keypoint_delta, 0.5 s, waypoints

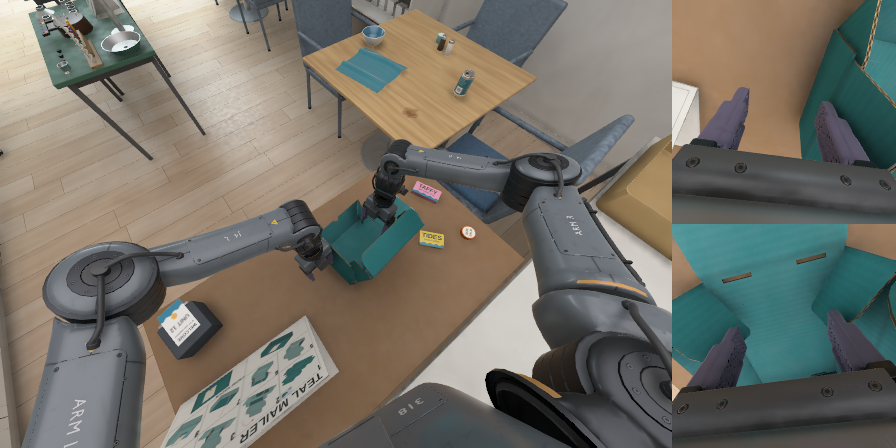R 137 734 333, -8 97 -23, 68 -11 -72, 85. L -51 708 171, 13 98 -14, 72 0 70, 69. Base. Camera 806, 0 91 42, 100 0 0

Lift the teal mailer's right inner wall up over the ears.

R501502499502499497497500504 L484496485503500503497501497 B500500500
